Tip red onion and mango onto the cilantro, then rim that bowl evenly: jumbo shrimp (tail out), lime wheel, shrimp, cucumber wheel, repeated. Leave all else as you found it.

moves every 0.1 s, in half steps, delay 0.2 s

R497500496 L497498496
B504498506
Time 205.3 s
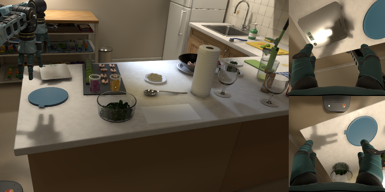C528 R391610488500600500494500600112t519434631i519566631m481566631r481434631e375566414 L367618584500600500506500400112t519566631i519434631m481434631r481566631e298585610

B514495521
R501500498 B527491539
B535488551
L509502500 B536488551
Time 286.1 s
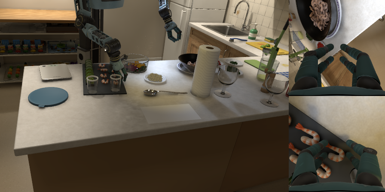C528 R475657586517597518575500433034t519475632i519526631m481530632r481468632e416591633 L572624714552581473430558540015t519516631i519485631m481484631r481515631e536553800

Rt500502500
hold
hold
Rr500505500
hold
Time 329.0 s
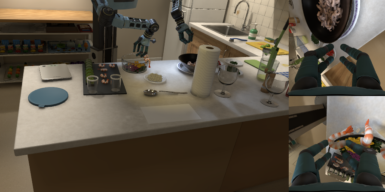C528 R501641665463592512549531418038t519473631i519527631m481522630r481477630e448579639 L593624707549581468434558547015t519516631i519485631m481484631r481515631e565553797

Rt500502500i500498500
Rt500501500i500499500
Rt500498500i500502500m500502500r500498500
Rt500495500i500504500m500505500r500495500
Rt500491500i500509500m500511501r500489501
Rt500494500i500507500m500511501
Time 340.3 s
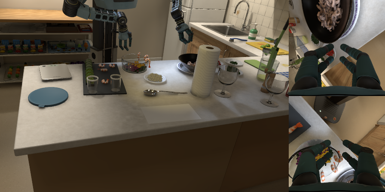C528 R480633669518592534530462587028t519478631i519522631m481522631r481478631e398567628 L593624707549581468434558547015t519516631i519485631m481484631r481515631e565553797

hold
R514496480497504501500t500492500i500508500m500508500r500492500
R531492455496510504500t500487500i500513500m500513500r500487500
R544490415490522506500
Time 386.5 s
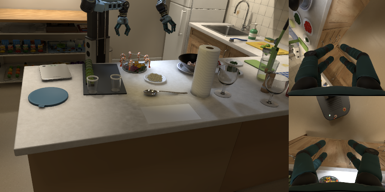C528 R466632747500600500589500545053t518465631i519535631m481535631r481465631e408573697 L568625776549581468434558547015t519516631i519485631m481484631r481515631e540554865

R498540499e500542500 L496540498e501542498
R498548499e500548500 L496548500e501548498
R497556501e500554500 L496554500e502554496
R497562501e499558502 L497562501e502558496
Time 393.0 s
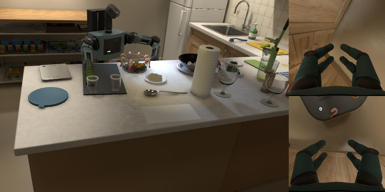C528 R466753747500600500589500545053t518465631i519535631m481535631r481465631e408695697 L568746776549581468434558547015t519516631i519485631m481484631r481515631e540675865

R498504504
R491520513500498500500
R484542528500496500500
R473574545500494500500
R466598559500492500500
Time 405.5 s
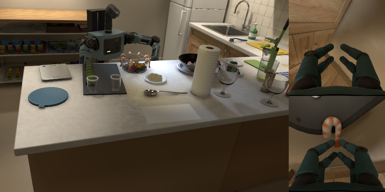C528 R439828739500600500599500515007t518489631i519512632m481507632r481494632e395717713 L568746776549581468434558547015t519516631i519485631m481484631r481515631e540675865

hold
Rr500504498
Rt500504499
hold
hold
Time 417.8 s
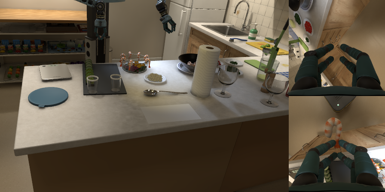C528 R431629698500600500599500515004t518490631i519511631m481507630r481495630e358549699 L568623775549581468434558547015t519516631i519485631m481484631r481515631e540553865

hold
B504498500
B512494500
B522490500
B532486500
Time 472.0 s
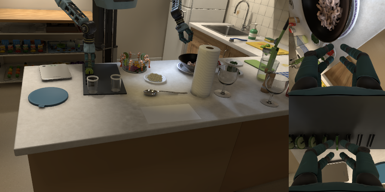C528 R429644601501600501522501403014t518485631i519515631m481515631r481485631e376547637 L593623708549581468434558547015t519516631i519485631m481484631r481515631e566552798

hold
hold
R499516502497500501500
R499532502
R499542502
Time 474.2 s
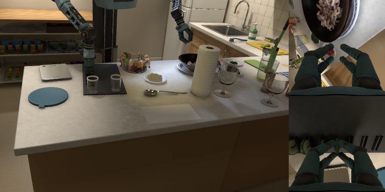C528 R429652601500600500523500403002t518491631i519510631m481511631r481492631e378550635 L593623708549581468434558547015t519516631i519485631m481484631r481515631e566552798

R503460504500494500500
R506436505500484500500
R528414512501464498500
R558400522503440495500
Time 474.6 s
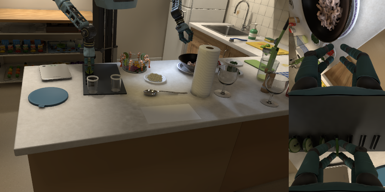C528 R429647601500600499526499403003t518491631i519510631m481510631r481492631e376548636 L593623708549581468434558547015t519516631i519485631m481484631r481515631e565552798

R592402535504420493500
R619414543505408494500
R634434549504404496500
R645450550506404496500e582542451
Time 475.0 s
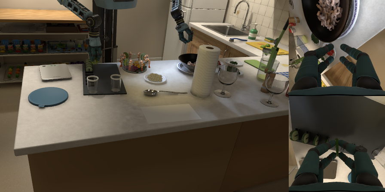C528 R442631606503600501561499421003t518491631i519510631m481510631r481492631e377546636 L593623708549581468434558547015t519516631i519485631m481484631r481515631e566552798

R649462551506406496500e601544450
R650472552506408496500
R650480554508408497500
R650490554508408497500
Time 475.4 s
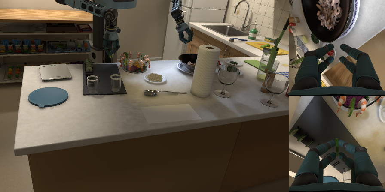C528 R466624614502600506593500464003t518491631i519510631m481510631r481492631e392553628 L593623708549581469434558547015t519516631i519485631m481484631r481515631e566552798

R650498554507406499500
R651506555507404499500
R650516554506402501500
R644528551506398501500e675516529
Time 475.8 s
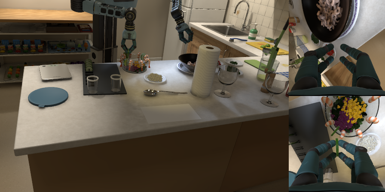C528 R492623623497599512598500518003t518491631i519510631m481510631r481492631e417561624 L593623708549581469434558547015t519516631i519485631m481484631r481515631e565552798

R623538545506406501500
R586544534504420502500
R550538520502444501500
R521528508500466500500
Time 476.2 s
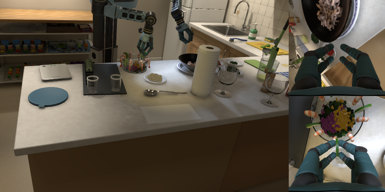C528 R514629631488599513574500567003t518491631i519510631m481510631r481492631e444563630 L593623708549581468434558547015t519516631i519485631m481484631r481515631e565553798

R506514501501484498500
R498506499
hold
hold
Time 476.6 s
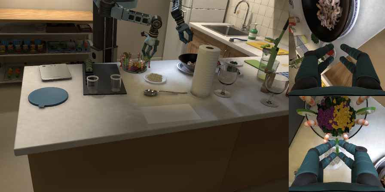C528 R517632632486598511563500578003t518491631i519510631m481510631r481492631e449564632 L593623709549581468434558547015t519516631i519485631m481484631r481515631e565552798

hold
hold
hold
hold
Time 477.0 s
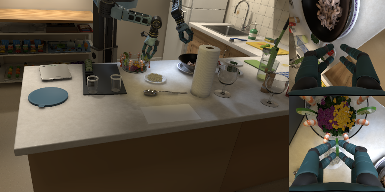C528 R517633632487598511563500578003t518491631i519510631m481510631r481492631e448565632 L593623709549581468434558547015t519516631i519485631m481484631r481515631e565553798

hold
R492508503
R488516505
R488520505
R491520505498498499500
R492524503
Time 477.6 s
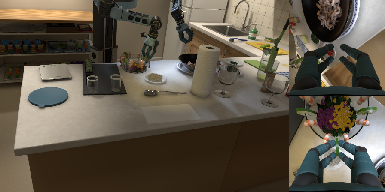C528 R516634632487598511563500578003t518491631i519510631m481510631r481492631e448566632 L593623709549581468434558547015t519516631i519485631m481484631r481515631e565553798

R493528505i500496498m500496498r500503499
R493532505
R493530505
R494520504
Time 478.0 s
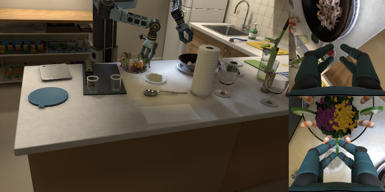C528 R515639633487599510562500578002t518491631i519510631m481510630r481491631e447567633 L593623708549581468434558547015t519516631i519485631m481484631r481515631e565553798

R495510502
hold
hold
hold
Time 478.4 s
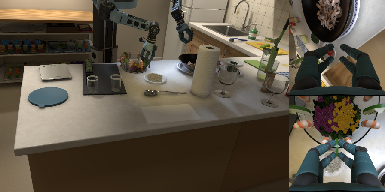C528 R515642633487599510562500578002t518491631i519510630m481510630r481491631e447569634 L593623708549581468434558547015t519516631i519485631m481484631r481515631e565552798

Rt500501500i500497499m500498499r500503499
Ri500499500m500499500r500501500
Rt500499500i500501500m500501500r500499500
Rt500497500i500503500m500503500r500497500
Rt500496500i500504500m500504500r500496500
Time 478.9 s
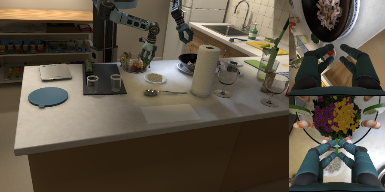C528 R515642633487599510562500578003t518490631i519510631m481510630r481491631e447569634 L593623708549581468434558547015t519516631i519485631m481484631r481515631e565552798

hold
Rt500498500m500501500r500496500
Rt500498500m500501500
R498496499
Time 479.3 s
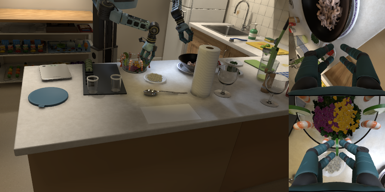C528 R515642633487599510562500578011t518487631i519514631m481514630r481487631e447569634 L593623709549581468434558547015t519516631i519485631m481484631r481515631e565553798

R499480497m500501501
R496460496
R470440488499486497500
R436432480498472495500e429466458
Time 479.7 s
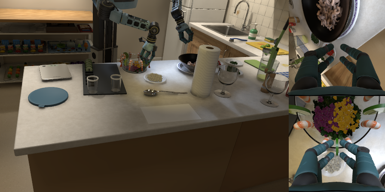C528 R515641633487599510562500578013t518485631i519514631m481515631r481485631e447568633 L593623708549581468434558547015t519516631i519485631m481484631r481515631e565553798

R393446472496462494500i500501500e393464451
R362466467496458494500
R345484466498460495500
R340496467498460495500
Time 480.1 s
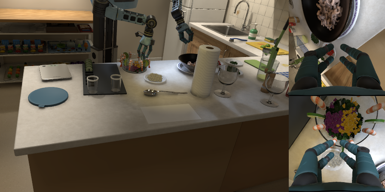C528 R505631629489599506550500587013t518485631i519515631m481515631r481485631e431562626 L593623709549581468434558547015t519516631i519485631m481484631r481515631e565552798

R340504467498462495500
R340510467500462496500
R340516467500462496500
R340520467500462496500
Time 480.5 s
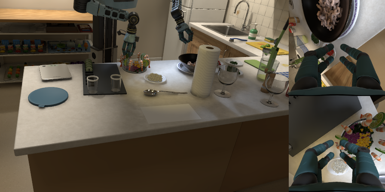C528 R479630623492600502529500596014t518485631i519515631m481515631r481485631e405558625 L593623708549581468434558547015t519516631i519485631m481484631r481515631e565552798

R342524468500462496500
R343530469501462494500
R347538471501460494500
R355546473499460493500
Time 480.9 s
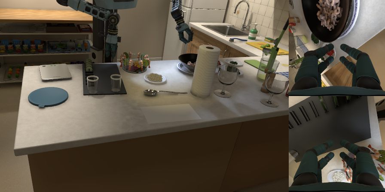C528 R452634617495600501507499600014t518485631i519515631m481515631r481485631e383550632 L593623708549581468434558547015t519516631i519485631m481484631r481515631e565552798

R384552478498464495500
R419552484500470496500
R454540493499480497500
R478524496
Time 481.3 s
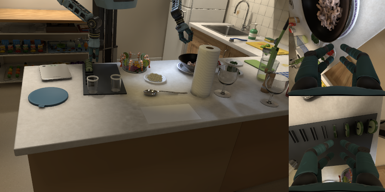C528 R430642613499600500485500599014t518485631i519515631m481515631r481485631e372544639 L593623708549581468434558547015t519516631i519485631m481484631r481515631e566552798

R491510500500496500500
R497502501500498500500
hold
hold
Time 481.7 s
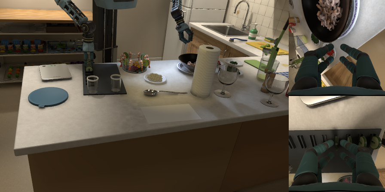C528 R426646612500600501478499598014t518485631i519515631m481515631r481485631e372544639 L593623708549581468434558547015t519516631i519485631m481484631r481515631e566552798

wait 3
R501498503
R503498504
hold
hold
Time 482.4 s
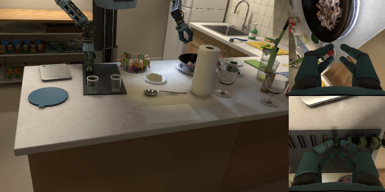C528 R426646612500600501478500597014t518485631i519515631m481515631r481485631e372544639 L593623708549581468434558547015t519516631i519485631m481484631r481515631e566552798

hold
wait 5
R499516502
R502530501
R502542501
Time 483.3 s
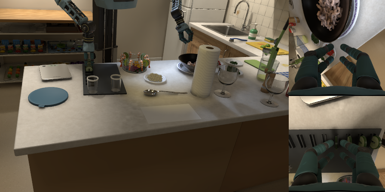C528 R426646612500600500478500597014t518485631i519515631m481515631r481485631e372544639 L593623708549581468434558547015t519516631i519485631m481484631r481515631e566552798

R500540500498500499500
R499528502
R499514502
hold
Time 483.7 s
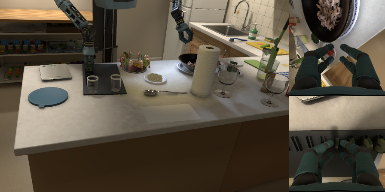C528 R426653611500600500478500597014t518485631i519515631m481515631r481485631e375547637 L593623708549581468434558547015t519516631i519485631m481484631r481515631e566552798

hold
hold
hold
Rt500505500i500495500m500494500r500505500
hold
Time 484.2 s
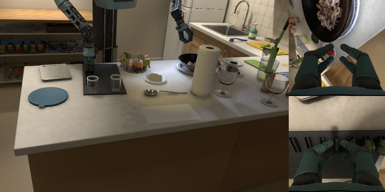C528 R426654612500600500478500598014t518485631i519515631m481515631r481485631e375547637 L593623708549581468434558547015t519516631i519485631m481484631r481515631e566552798

Rt500505500i500495500m500494500r500505500
Rt500505500i500495500m500494500r500505500
Rt500505500i500495500m500494500r500505500
Rt500502499i500497499m500496498r500503499
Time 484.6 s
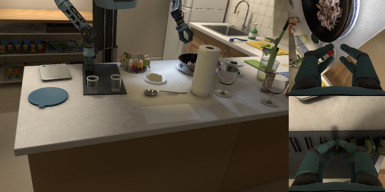C528 R426654612500600500478500597004t518490631i519511631m481509632r481490632e375547637 L593623708549581468434558547015t519516631i519485631m481484631r481515631e566552798

Rt500502498i500496497m500495497r500505497
hold
R499494502i500496498
R499482502r500504498
R504460504499500502500
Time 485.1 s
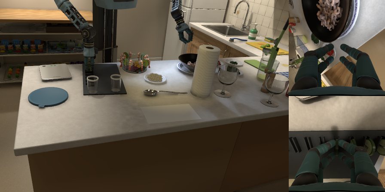C528 R426654612500600500478500597002t518491631i519510630m481509631r481490631e375547637 L593623708549581468434558547015t519516631i519485631m481484631r481515631e566552798

R515438510
R544422520498502504500
R579418535499504506500
R613426547499504506500
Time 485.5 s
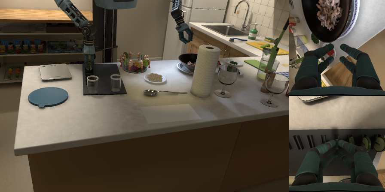C528 R428647612500600499478500597003t518491631i519510631m481509631r481490631e373544639 L593623708549581468434558547015t519516631i519485631m481484631r481515631e566552798

R635438556499506506500
R644452560499506506500e592550445
R648462562499504506500e613550442
R648470562499504506500e634548446
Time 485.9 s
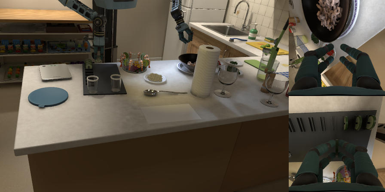C528 R446635620496600499481500598003t518491631i519510631m481509631r481490631e382550633 L593623708549581468434558547015t519516631i519485631m481484631r481515631e566552798

R647476564499504506500
R649484565499504506500
R649488565499504506500
R650492563499504506500
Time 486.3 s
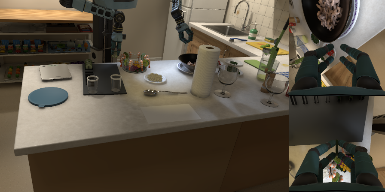C528 R471630630492600498483500599003t518491631i519510631m481508631r481490631e405558625 L593623708549581469434558547015t519516631i519485631m481484631r481515631e566553798

R650494563497504505500
R650500563498506504500e666520533
R649508565498506504500
R632516559500504504500
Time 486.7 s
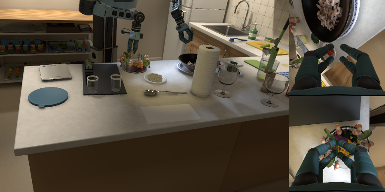C528 R496629640487599498486500599002t518491631i519510631m481508631r481490631e433564626 L593623708549581469434558547015t519516631i519485631m481484631r481515631e565553798

R606522548498504504500
R569524532
R539518517497502501500
R515512505
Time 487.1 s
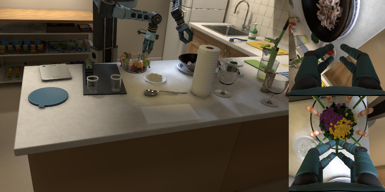C528 R518632649483598498489500599002t518491631i519510631m481508631r481490631e454566636 L593623709549581468434558547015t519516631i519485631m481484631r481515631e565552798

hold
R498502499501500498500
hold
hold
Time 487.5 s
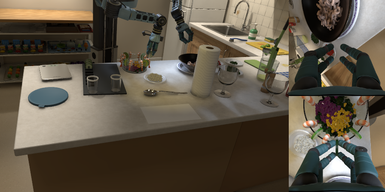C528 R522634651482598497489501599002t518491631i519510631m481508631r481490631e457566638 L593623708549581468434558547015t519516631i519485631m481484631r481515631e565552798

hold
hold
R494498499
R492498498
hold
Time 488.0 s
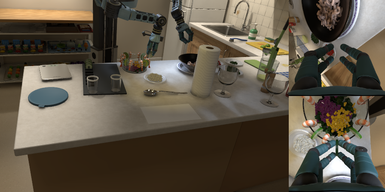C528 R522634651483598498489500599002t518491631i519510631m481508631r481490631e457566638 L593623709549581468434558547015t519516631i519485631m481484631r481515631e565552798

hold
hold
hold
R494508499
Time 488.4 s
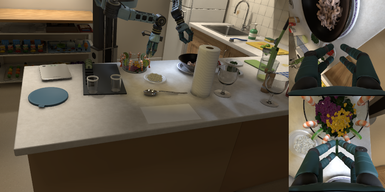C528 R521634650483598498489500599002t518491631i519510631m481508631r481490631e456566638 L593623709549581468434558547015t519516631i519485631m481484631r481515631e565552798

R492518498
R490528497
R490532497
R489536499501500498500
R489538499
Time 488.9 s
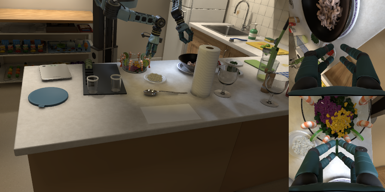C528 R520638650483598498489500599003t518491631i519510631m481508631r481490631e456568638 L593623709549581468434558547015t519516631i519485631m481484631r481515631e565552798

R489528499
hold
hold
hold
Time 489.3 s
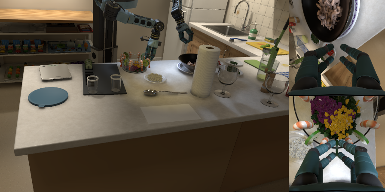C528 R520643650483599498489500599003t518491631i519510631m481508631r481490631e455570639 L593623709549581468434558547015t519516631i519485631m481484631r481515631e565552798

hold
Rt500501499i500498499m500498499r500502499
Rt500501500i500501500m500500501r500500501
Rt500498500i500502500m500502500r500498500
Rt500496500i500504500m500504500r500496500
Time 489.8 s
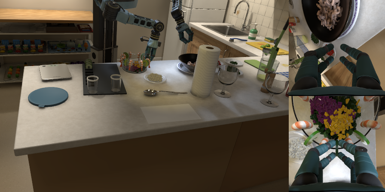C528 R520643650484599498489500599003t518491631i519510631m481509631r481490631e455570639 L593623709549581468434558547015t519516631i519485631m481484631r481515631e565552798

Rt500496500i500504500
Rt500497500i500502500m500504500
Rt500498500i500501500m500503500
Ri500501500r500499500
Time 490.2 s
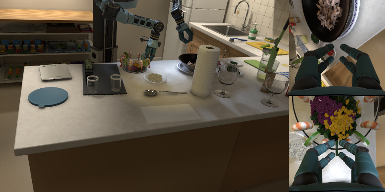C528 R519643650483599498489500599011t518487631i519514631m481512631r481486631e455570639 L593623709549581468434558547015t519516631i519485631m481484631r481515631e565552798

R500488500
R502470501
R492450489
R470438470499498497500
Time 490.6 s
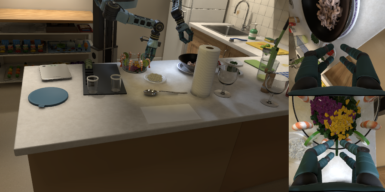C528 R520642650483599498489500599013t518485631i519515631m481515631r481485631e455570639 L593623709549581468434558547015t519516631i519485631m481484631r481515631e565552798

R435440450500496496500e429468445
R399454439501496494500
R371472436504496493500
R357486438503496495500
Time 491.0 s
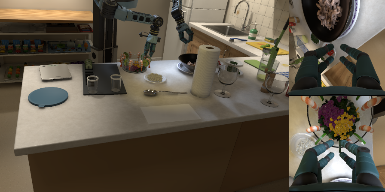C528 R514633645485599498488501599013t518485631i519515631m481515631r481485631e445565631 L593624709549581468434558547015t519516631i519485631m481484631r481515631e565552798

R350494443503494495500
R349500450502494496500
R347506453502496496500
R348510456502496496500
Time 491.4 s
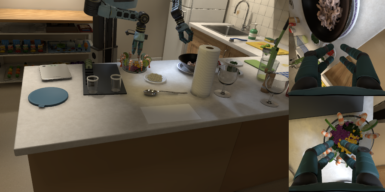C528 R491630634490599498485500599013t518485631i519515631m481515631r481485631e419561624 L593623708549581468434558547015t519516631i519485631m481484631r481515631e565552798

R346514459502496496500
R344516463501496494500
R344522467501496494500
R345526470501496494500
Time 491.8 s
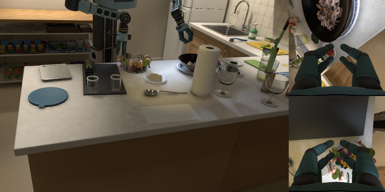C528 R466632627493600499483500599013t518485631i519515631m481515631r481485631e393555628 L593623708549581468434558547015t519516631i519485631m481484631r481515631e565552798

R349532476502496496500
R352538483502496496500
R370544491502496496500
R401546502500496496500
